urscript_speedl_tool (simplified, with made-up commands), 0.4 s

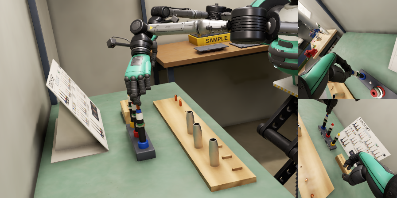R -38 336 1416, 0 100 0, -75 0 -66, 17, tips 15 31 124, 24 63 126, 6 63 125, -10 40 66, -21 39 59. L -79 349 1025, 2 100 -1, 25 1 97, 0, tips 16 -42 124, 23 -48 124, 6 -59 125, -10 -41 64, -21 -39 58. Base. Camera 519, -4 32 95, 99 12 0

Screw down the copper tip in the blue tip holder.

right: speedl(in_tool([0.000, 0.000, 0.000, 0.00, 0.00, 0.00]), a=5)
right: rq_move(210)
right: set_thumb([0.000, 0.000, 0.000])
right: set_index([0.000, 0.000, 0.000])
right: set_middle([0.000, 0.000, 0.000])
right: set_ring([0.000, 0.000, 0.000])
right: set_little([0.000, 0.000, 0.000])
left: speedl(in_tool([-0.004, 0.000, 0.002, 0.01, 0.00, 1.72]), a=5)
left: rq_move(255)
left: set_thumb([0.000, -0.010, -0.004])
left: set_index([-0.001, 0.003, -0.002])
left: set_middle([0.000, 0.003, -0.001])
left: set_ring([0.000, 0.000, -0.010])
left: set_little([0.002, 0.000, -0.008])
set_base([0.000, 0.000, 0.000])
